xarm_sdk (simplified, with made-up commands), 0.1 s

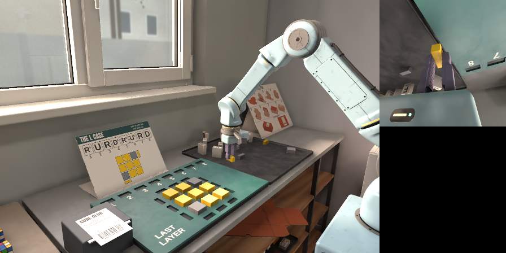R 574 11 73, 0 0 -100, 27 96 0, 13. Camera 40 817 445, 65 -71 -26, -73 -68 1
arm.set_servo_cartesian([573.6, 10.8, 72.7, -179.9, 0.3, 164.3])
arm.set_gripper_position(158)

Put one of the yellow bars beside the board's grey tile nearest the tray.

arm.set_servo_cartesian([577.1, 73.4, 71.0, -180.0, 0.0, 170.8])
arm.set_gripper_position(0)
